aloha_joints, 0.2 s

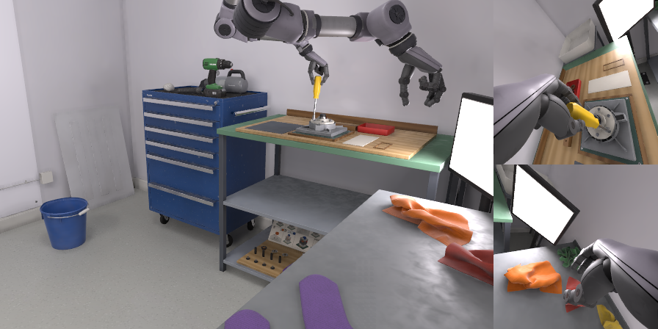R joints -21 28 114 11 -57 26, 381 -400 1120, 0 0 -100, 98 -18 0, 41, tips 15 19 124, 23 75 126, 5 75 125, -11 40 66, -27 38 59. L joints -21 33 110 28 -49 -2, 384 408 1100, 1 8 -100, -98 22 0, 19, tips 14 -29 124, 22 -64 125, 5 -62 125, -12 -43 56, -28 -40 50. Torso joints 795. Base. Camera -206 -1330 1243, 15 95 -29, 99 -15 1
[-0.362, 0.582, 1.922, 0.484, -0.864, -0.034, 0.20, 0.014, -0.029, 0.124, 0.022, -0.064, 0.125, 0.005, -0.062, 0.125, -0.012, -0.043, 0.056, -0.028, -0.040, 0.050, -0.371, 0.485, 1.998, 0.184, -0.989, 0.448, 0.43, 0.015, 0.019, 0.124, 0.023, 0.075, 0.126, 0.005, 0.075, 0.125, -0.011, 0.040, 0.066, -0.027, 0.038, 0.059, 0.795, 0.000, 0.000, 0.000]

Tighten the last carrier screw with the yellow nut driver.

[-0.356, 0.636, 1.906, 0.652, -0.853, -0.221, 0.04, 0.020, -0.064, 0.108, 0.020, -0.039, 0.114, 0.005, -0.049, 0.119, -0.012, -0.043, 0.056, -0.028, -0.040, 0.050, -0.373, 0.490, 1.999, 0.187, -0.988, 0.452, 0.43, 0.014, 0.018, 0.125, 0.023, 0.075, 0.126, 0.005, 0.076, 0.125, -0.011, 0.040, 0.066, -0.027, 0.037, 0.059, 0.794, 0.000, 0.000, 0.000]
